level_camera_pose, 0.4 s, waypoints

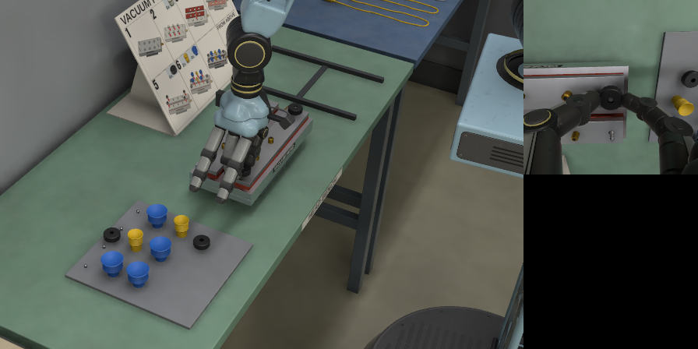R 15 1042 1351, 0 100 0, -51 0 -86, 24, tips 0 -25 175, 30 124 157, 0 23 177, -30 126 156. Base. Camera 1144, 3 62 78, 100 -5 0
R504760588500600500449500414024t500500500i500500500m500500500r500500500 B500500500

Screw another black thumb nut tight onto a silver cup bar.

R504760588500600500433500426010t500522491i500501499m500468485
